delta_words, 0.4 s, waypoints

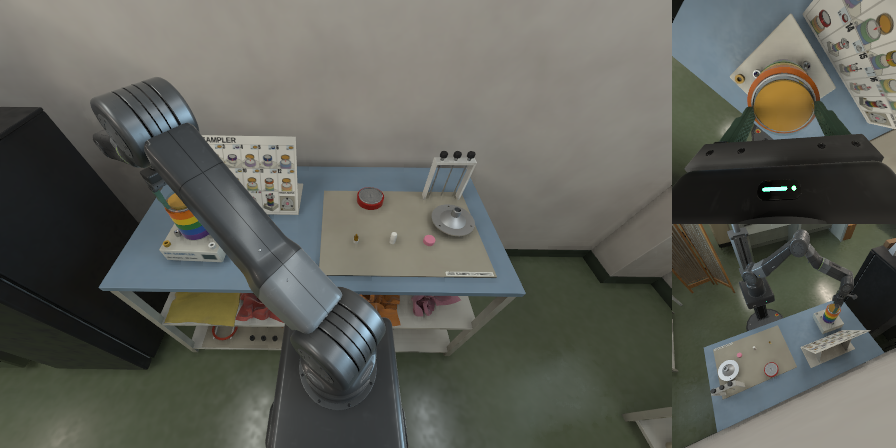R -487 587 620, 0 100 0, 60 0 80, 86. Base. Head 1 49. Camera 1571, 0 76 65, 100 0 0

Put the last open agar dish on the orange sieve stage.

R down 5 close 5 E499500
